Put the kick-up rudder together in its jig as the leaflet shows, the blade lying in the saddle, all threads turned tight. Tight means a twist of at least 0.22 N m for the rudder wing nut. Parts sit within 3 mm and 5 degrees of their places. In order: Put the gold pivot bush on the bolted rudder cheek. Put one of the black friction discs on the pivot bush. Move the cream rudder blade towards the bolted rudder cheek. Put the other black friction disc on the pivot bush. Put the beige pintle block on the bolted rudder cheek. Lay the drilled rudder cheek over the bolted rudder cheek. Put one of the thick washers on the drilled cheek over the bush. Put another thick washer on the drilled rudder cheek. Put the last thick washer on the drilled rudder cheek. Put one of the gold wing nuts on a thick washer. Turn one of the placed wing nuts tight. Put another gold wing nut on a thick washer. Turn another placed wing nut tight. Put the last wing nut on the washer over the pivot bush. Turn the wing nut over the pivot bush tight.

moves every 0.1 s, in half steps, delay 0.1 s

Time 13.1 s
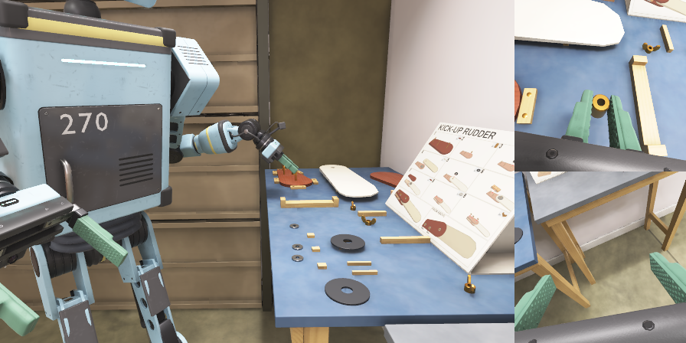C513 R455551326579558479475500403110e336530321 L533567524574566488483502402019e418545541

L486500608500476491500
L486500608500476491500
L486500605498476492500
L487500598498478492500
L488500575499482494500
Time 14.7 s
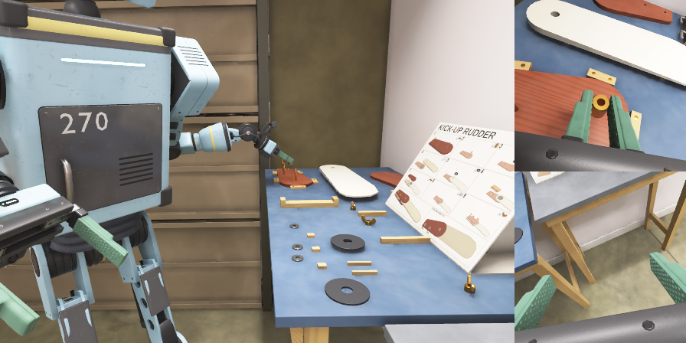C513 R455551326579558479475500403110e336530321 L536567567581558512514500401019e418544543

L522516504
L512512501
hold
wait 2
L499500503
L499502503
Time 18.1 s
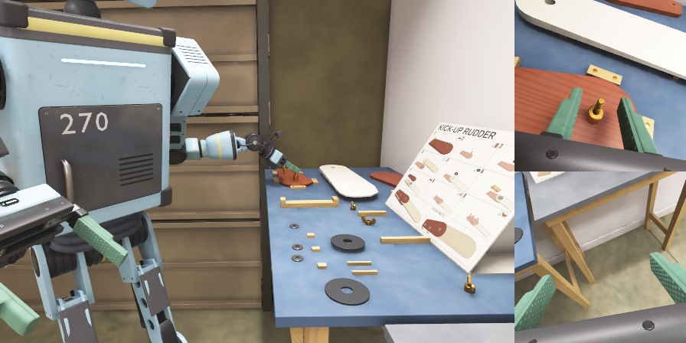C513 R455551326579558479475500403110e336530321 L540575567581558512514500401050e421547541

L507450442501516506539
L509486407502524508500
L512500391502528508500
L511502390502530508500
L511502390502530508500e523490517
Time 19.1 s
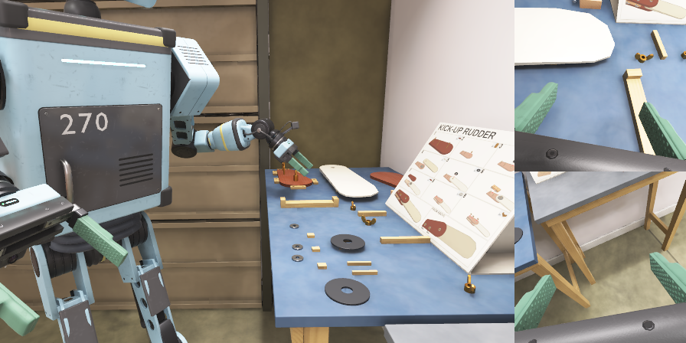C513 R455550326579557479475500403110e336530321 L544566515571567477467502406096e431543548

L509502391499532503500
L509500391499532503500
L509500391498530501500
L509500391498530501500
L509500391498532501500
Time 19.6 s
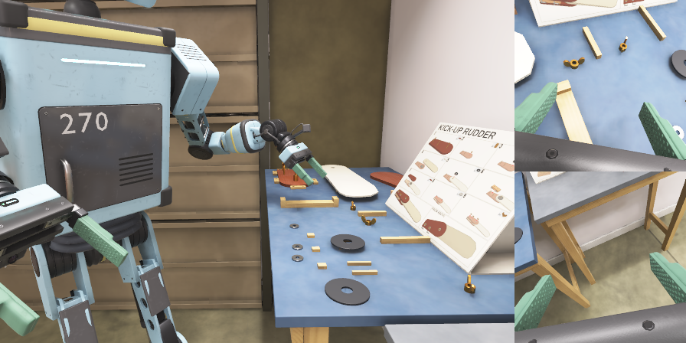C513 R455551326579558479475500403110e336530321 L546567485560568457441501419096e448544548

L507498391497532499500
L506498390496530497500
L506498390495530498500
L507498391495530498500
L508498393494530497500
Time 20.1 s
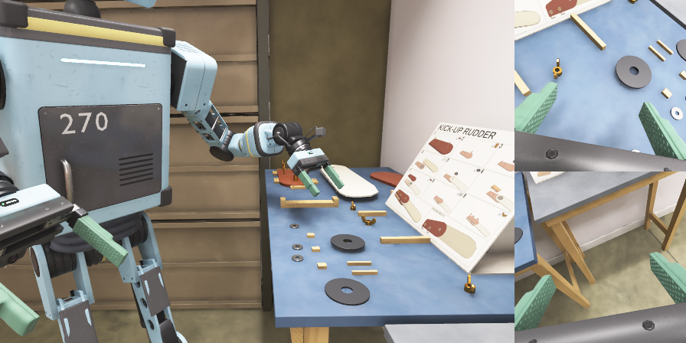C513 R455551326579558479475500403110e336530321 L548567454545566440420499440096e470545543

L507498399493528495500
L505498409495526496500
L504498432496520497500
L502498458496512497500
L500498479
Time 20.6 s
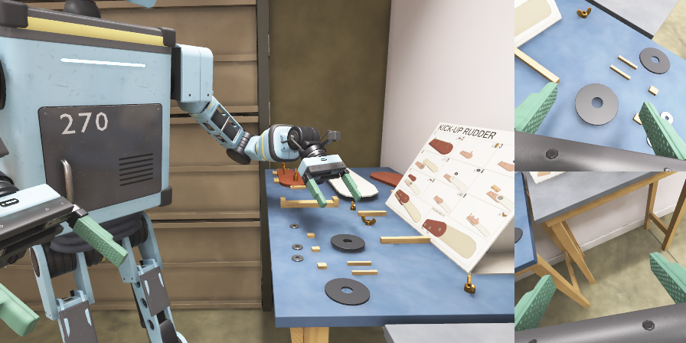C513 R455551325579558479475500403110e336530321 L550567431532562429409500459096e487546532

hold
L499500498498500501500
hold
L502504499
L507524487
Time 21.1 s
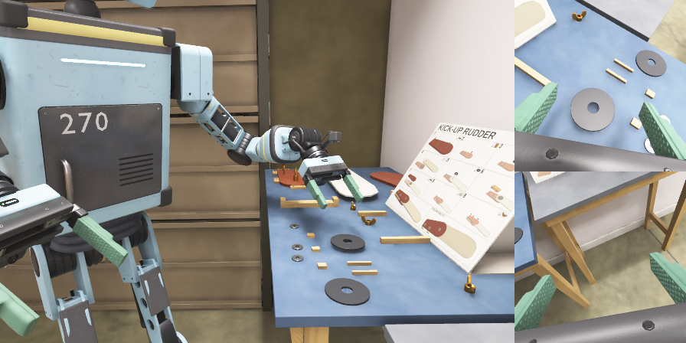C513 R455551326579558479475500403110e336530321 L550567429531561428408500460096e488547530

L511546474
L512562468
L513564470
L508558482
L503546494
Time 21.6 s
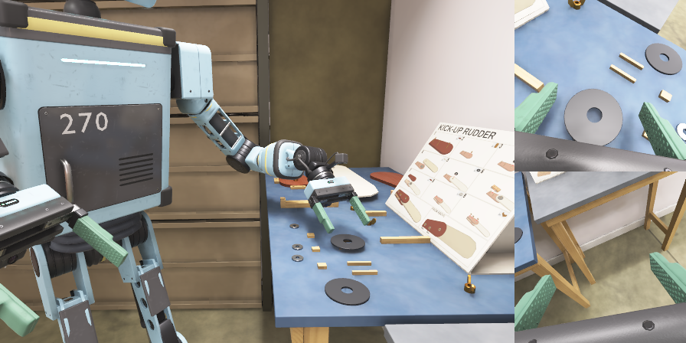C513 R455551326579558479475500403110e336530321 L553583422531561428408500460096e487553521

L500534500
L498524501
hold
L500504500
hold
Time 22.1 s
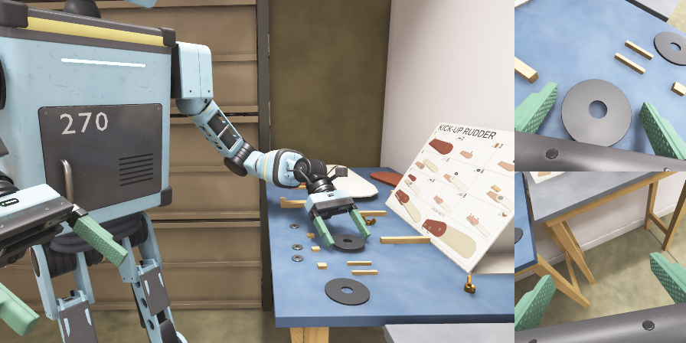C513 R455551326579558479475500403110e336530321 L552588422531561428408500460096e486554521

hold
L500500500499500498500
L500502500499500498464
hold
hold
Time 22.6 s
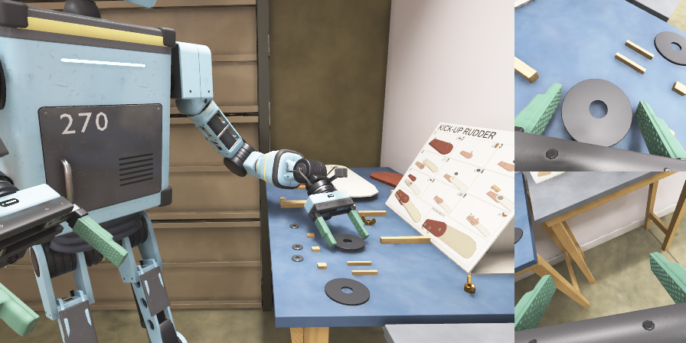C513 R455551326579558479475500403110e336530321 L552588422532561427408501460080e485554521

hold
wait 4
L500466500
L499430503
L497408515500498500500
L493410533501494502500
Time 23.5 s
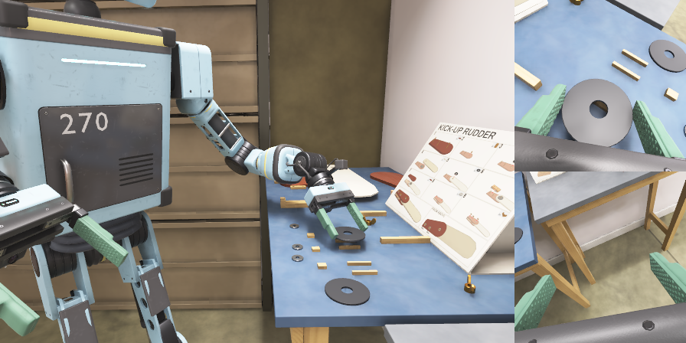C513 R455551326579558479475500403110e336530321 L552578423532561427408501460078e488551524

L486438567505484504500
L481472595506474506500
L479492609506470506500
L479500612506470506500
L479506612505470504500
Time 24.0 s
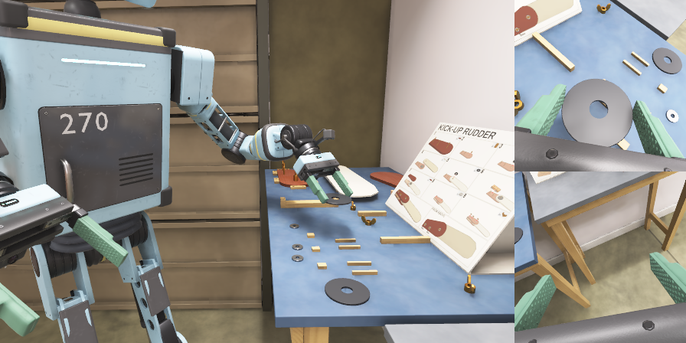C513 R455551326579558479475500403110e336530321 L549567442542565436417499445078e480546537

L479506613506470503500
L478506614505470504500
L478506614504468503500
L478506614503468501500
L476504615503468501500
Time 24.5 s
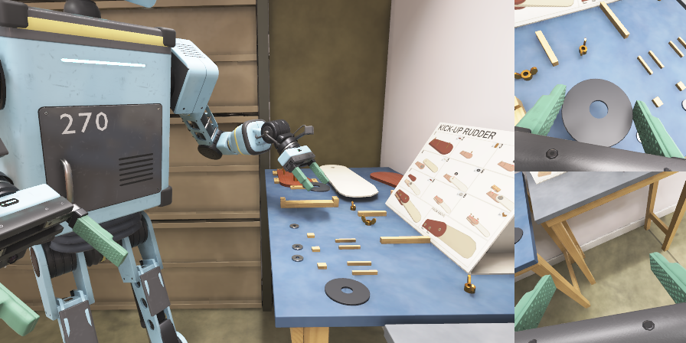C513 R455551326579558479475500403110e336530321 L543567473555569453436499424078e455544548

L477504617503468501500
L478504614503470501500
L478504614502470499500
L476504615501468497500
L476502615501468497500e426484490
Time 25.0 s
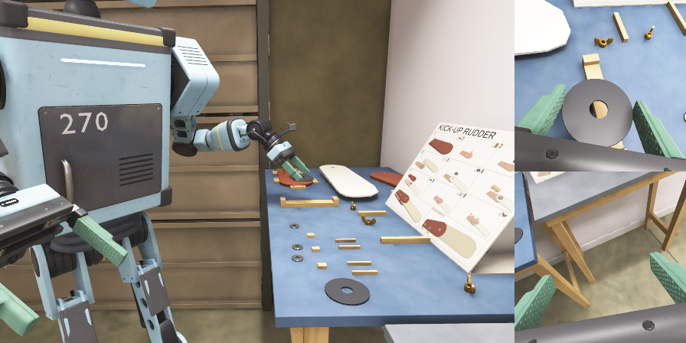C513 R455551326579558479475500403110e336530321 L536567504566569471460500408078e430541549

L475502614501470497500e435482490
L477502613500470496500e442486486
L475502614500470496500e451486485
L475500614499470494500e454486486
L475500614499470494500e464494483
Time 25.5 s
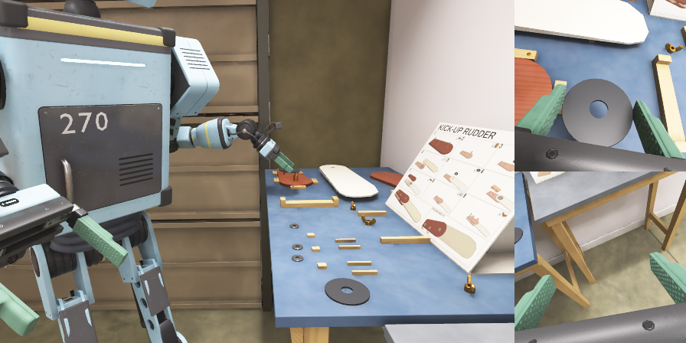C513 R455551326579558479475500403110e336530321 L530568536574567492488501401078e413537546

L477500605499472494500e474498485
L479500596499474494500e480498488
L483500570499482494500
L490500544500488496500
L495500521
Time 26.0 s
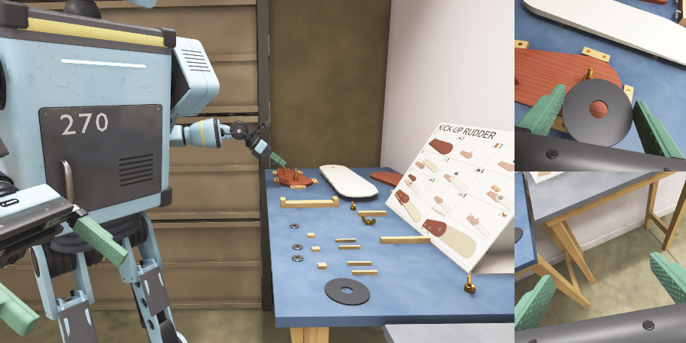C513 R455551326579558479475500403110e336530321 L524567562578562509512499401078e406535543

hold
hold
hold
L522502504
L545504508
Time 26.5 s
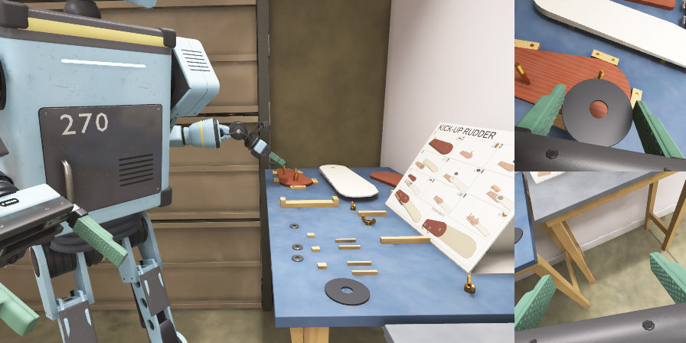C513 R455551326579558479475500403110e336530321 L524567565578562511515500401078e406535543

L558506510
L558508510
L552512508
L541516505
L524526503
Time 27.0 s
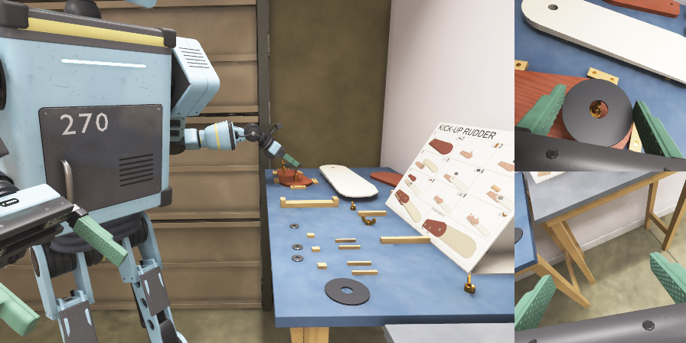C513 R455551326579558479475500403110e336530321 L539570568578562511514500401078e419539547

L508534502
L500538500
L497534499
L499522498
hold
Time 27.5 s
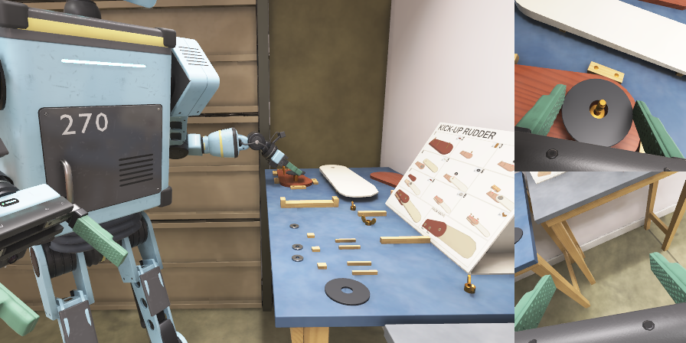C513 R455551326579558479475500403110e336530321 L540579568578562511514500401078e423543545

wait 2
L500500500
L500502500
L500504500
L502508499
L502510499
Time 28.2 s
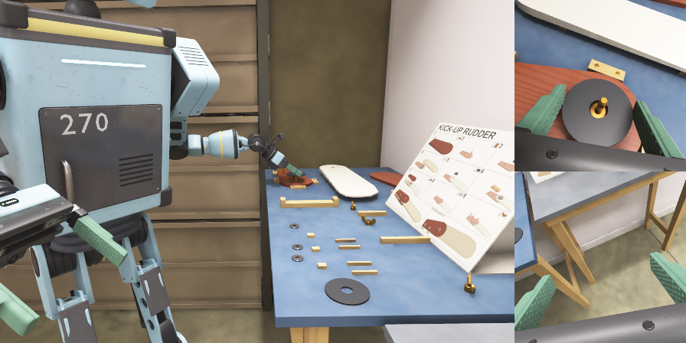C513 R455551326579558479475500403110e336530321 L541580568578562511514500401078e423543545

L500510500
L500508500
hold
L500500500
hold
L500500500
L500510500
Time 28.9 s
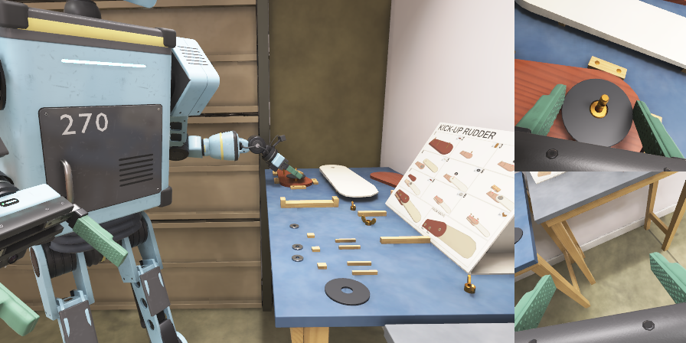C513 R455551326579558479475500403110e336530321 L541582568578562511514500401078e423544545

L500520500
L500520500
L500514500
hold
hold
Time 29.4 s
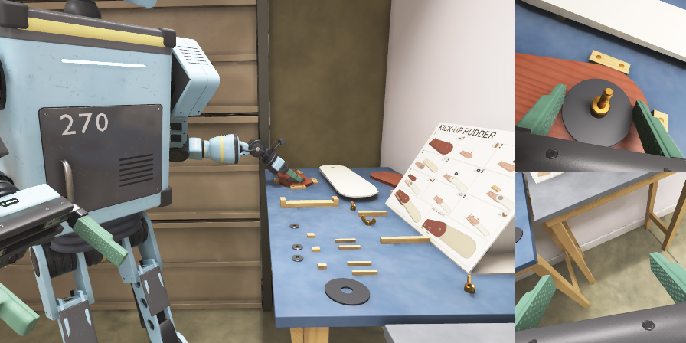C513 R455551326579558479475500403110e336530321 L541586568578562511514500401078e424545544

L500502500500500500512
hold
hold
hold
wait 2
R519506515498492508487 L500468500
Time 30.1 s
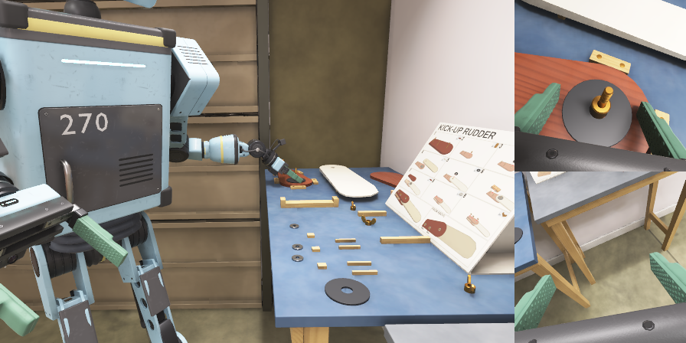C513 R455551326579558479475500403110e336530321 L541586568578561512514500401090e423546543

R539514531495486516500 L499432498498500501507
R554520541494480522500 L502410495e492466527
R559522546493478524500 L502408483500504500500
R561520549494474523500 L507434446501512502500
R560524552494474523500 L512472409501520506500
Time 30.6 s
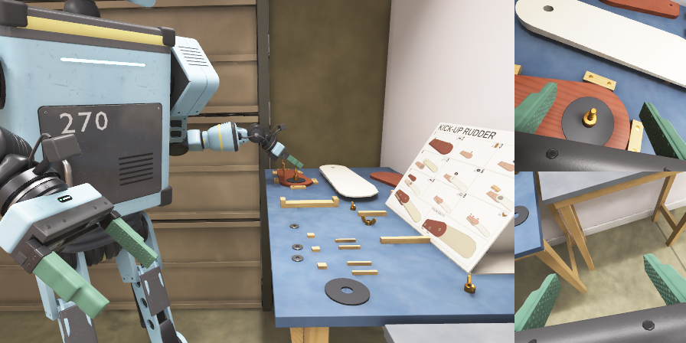C513 R465554334572568487489492401097e353535320 L541568566578562510513500401097e422539548

R561520549494474523500 L514486392501524506500
R560520547496474522500 L514490388500526504500
R560520547497472520500 L514490388498526505500
R558520548497472520500 L514490390498526505500e538498511
R558518548499472519500 L511490390500526504500e540496510
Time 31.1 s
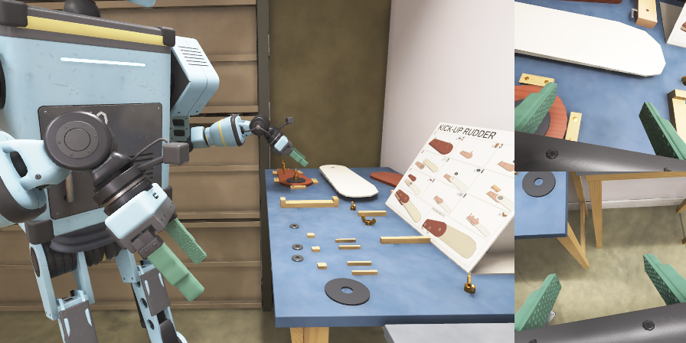C513 R482561347558582500517488402097e380536322 L544563537575566494492501400097e428539550

R560520547500470521500 L510490388499526503500e541500509
R561514546501470518500 L506488390498526501500
R559520550501470518500 L502492390499526503500
R556520549501470515500 L498490387499526503500
R554516546503472514500 L496488388498528501500
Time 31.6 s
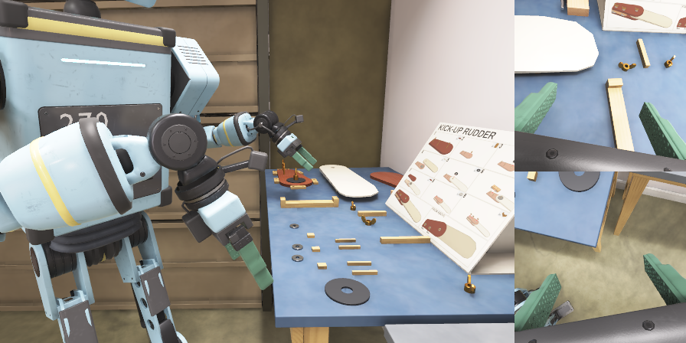C513 R498566360539591513546493411097e405532329 L546561507569568476468500405097e440540552

R545514537502476512500 L492490388498528501500
R533510528502482508500 L487490389498526501500e560502497
R517504514502492504500 L483488389499526498500e562500494
L480490391498526496500e563502486
L475490391496526497500
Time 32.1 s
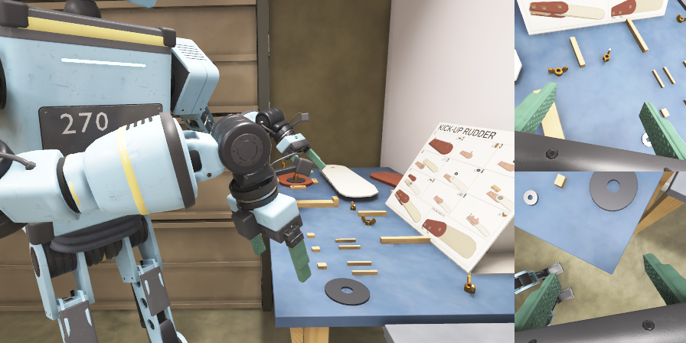C513 R509569369526594522563500422097e420527339 L543558476561568459445499416097e457541550

L473490392496526497500
R502498499 L472488393496526497500
L470490394496526497500
L469488392495526496500
L469488392495526496500
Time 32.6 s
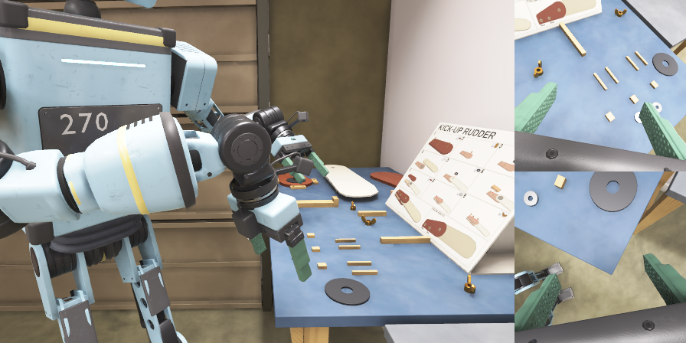C513 R509569369527594521562500422097e420527339 L535555446551565443427498432097e475544542

L469490392494526497500
L470490394494524497500
L469490396494524494500
L470490403494522494500
L477492424494518497500
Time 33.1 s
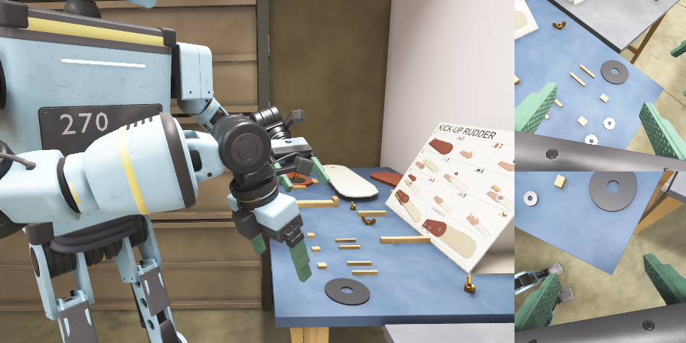C513 R509569369527594521562500422097e420527339 L527553417539560430413500451097e489550524

L484494449495512498500
L492496477497506499500
L499500494
hold
hold
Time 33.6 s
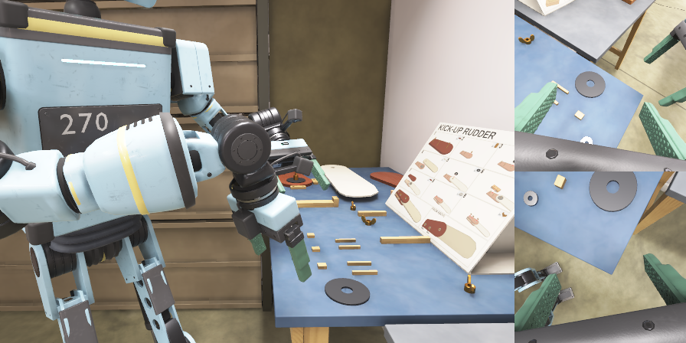C513 R509569369527594521562500422097e420527339 L523551405533557425409500459097e492553514

hold
B501502503
B503506509
B505511516
B507516523
B508520529
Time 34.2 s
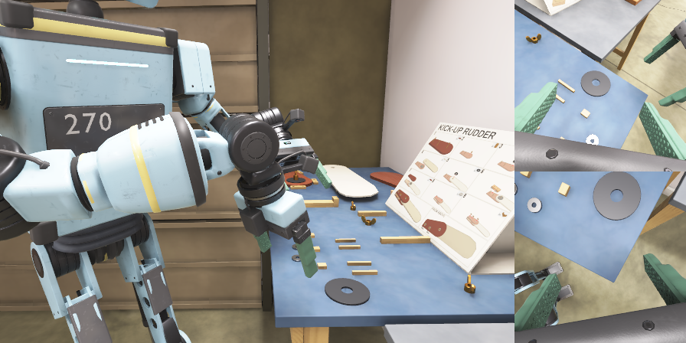C513 R513569373526594522564500423097e425527340 L526551409535557426410500457097e493553517

B510523534
B511527539
B513530543
B514532547
B514534550
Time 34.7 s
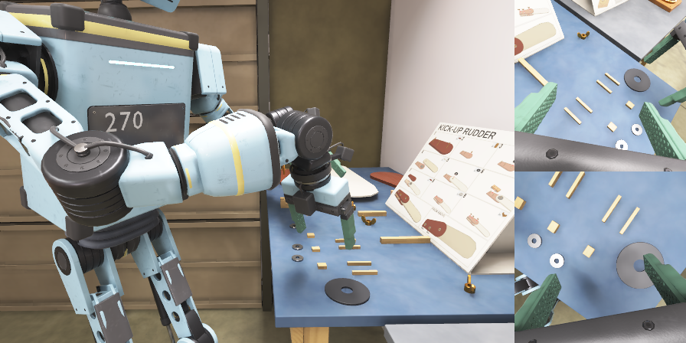C513 R534569396523594526574500433097e451527351 L542551433545557431416500445097e494553536

B515536553
B515538554
B515538555
B515538555
B515537554
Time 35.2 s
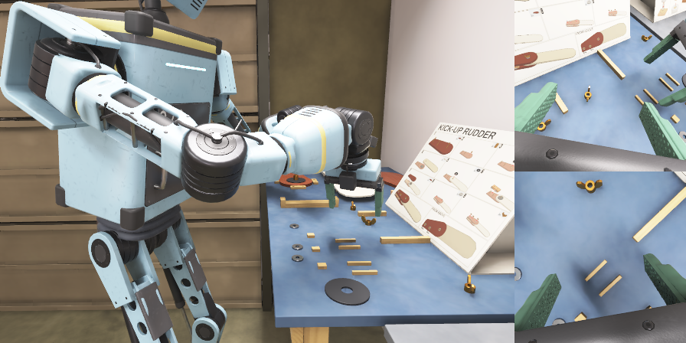C513 R559569434517594530586500449097e486527374 L559551473558557442429500429097e491553564

B515536552
B514534549
B514532546
B513529543
B511526539
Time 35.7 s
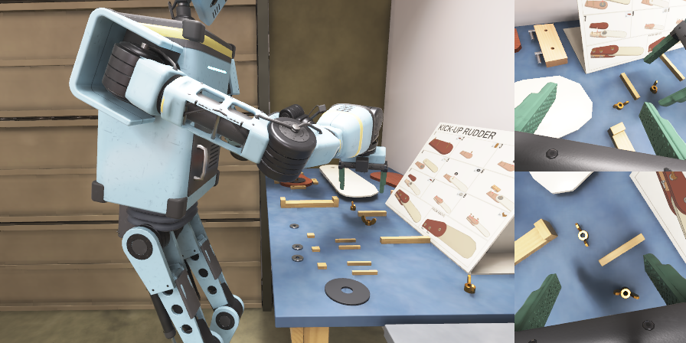C513 R575569475511594532594500467097e516527402 L568551513568557454444500417097e483553589

B509523533
B508519527
B507514522
B505510516
B502506508
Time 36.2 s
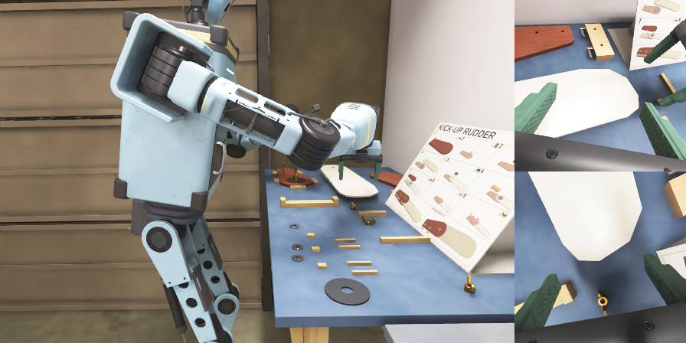C513 R581569502507594533598500479097e531527422 L569551539573557463455500411097e476553604

hold
hold
hold
hold
hold
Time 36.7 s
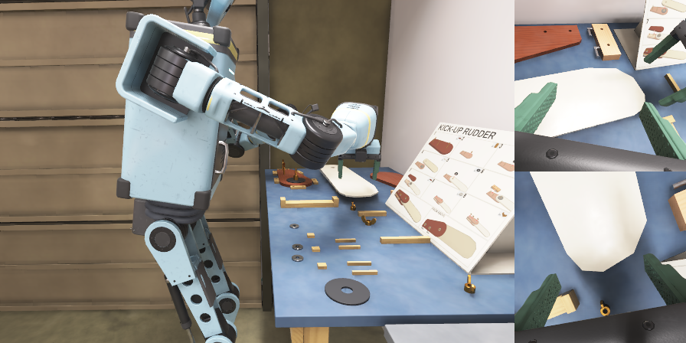C513 R581569505507594534598500480097e532527424 L569551542574557464456500410097e475553605

hold
hold
hold
L505508527506508503500
L513514557514516509500
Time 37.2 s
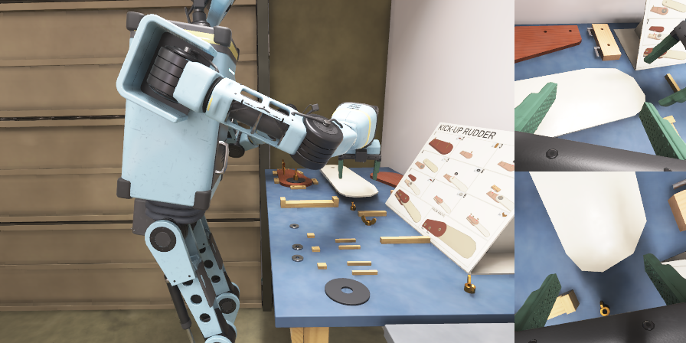C513 R581569505507594534598500480097e532527425 L569552542573557463455500411097e475553605

L516518580518522513500
L518522592519526515500
L519522599519528515500
L520522600519530515500
L519520599519532515500
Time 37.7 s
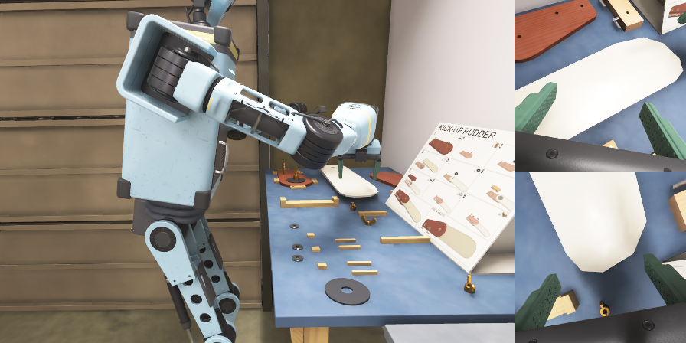C513 R581569505507594534598500480097e532527425 L574557566556572460436508424097e476536621

L518522597517532514500
L519522599515532515500
L517522600515532515500e544490492
L519522599514532513500
L518524597514532513500
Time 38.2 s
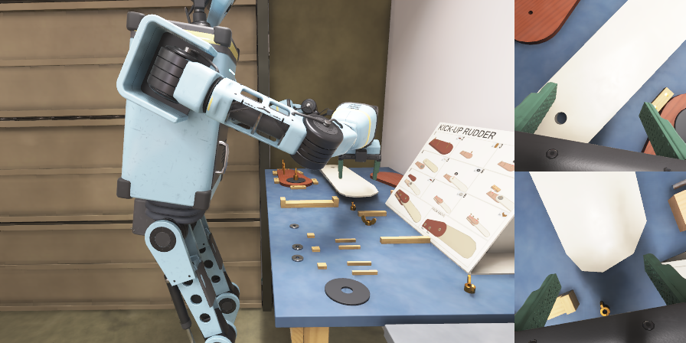C513 R581569505507594534598500480097e532527425 L579564594533584457415507448097e484527624

L517520591511532512500
L516518584508530511500
L513516570507524510500
L511512553507518508500
L505508529506512506500
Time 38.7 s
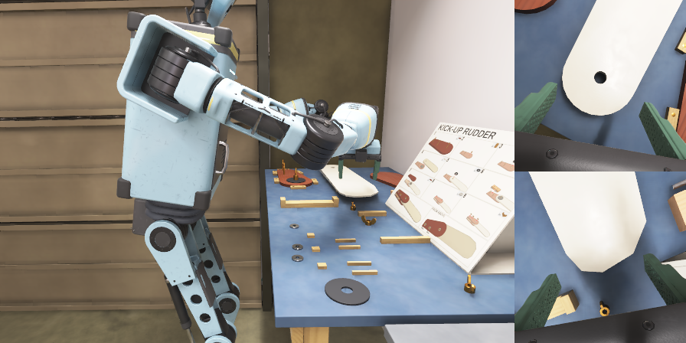C513 R581569505507594534598500480097e532528424 L583568616513590457404501473097e501522618

L501504511
hold
hold
hold
Le500506496
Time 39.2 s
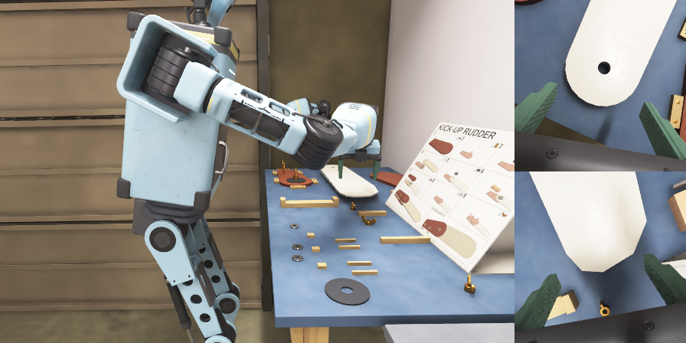C513 R581569505507594534598500480097e532528424 L584569619510591459403500477097e506519616

Le503512489
Le504516486
Le505516488
hold
hold
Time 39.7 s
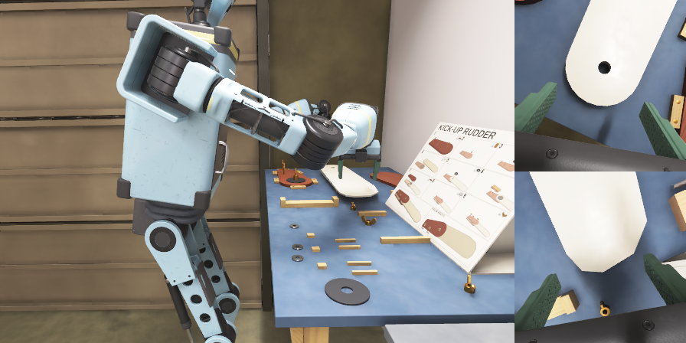C513 R581570505507594534598500480097e532528425 L584569619510591459403500477097e507522613

hold
hold
R504522498 L499522503
R506542494500498500500 L497544504500498500500
R506552494 L497556504
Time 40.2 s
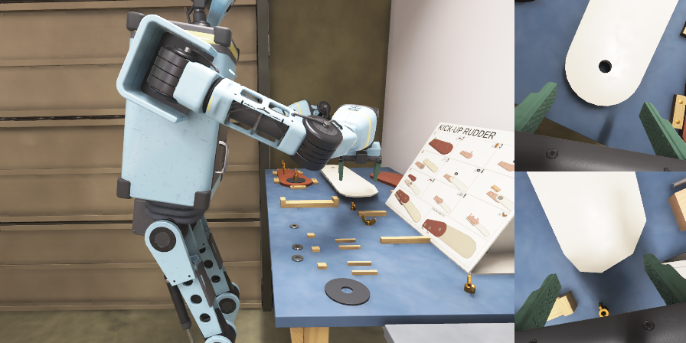C513 R581572505507594534598500480097e532528425 L584572619510591459403500476097e507523613

R505550497500498500500 L497554504499498498500
R503548496 L498550501
R502540499 L500542500
R500534500 L501534502
R500530500 L500532500
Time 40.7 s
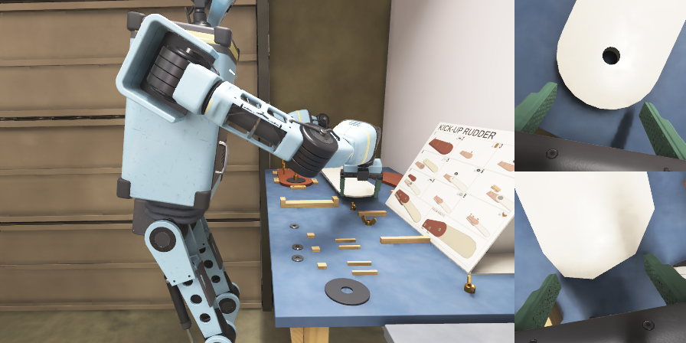C513 R583585504506594534598500482097e530532426 L583585620511590459403500475097e508526610

R502518508 L501518493
R500506516 L500506484e493516495
R501500518 L500500484e489516497
R501500515 L499500482e490512499
L500500487500500500500e495506498
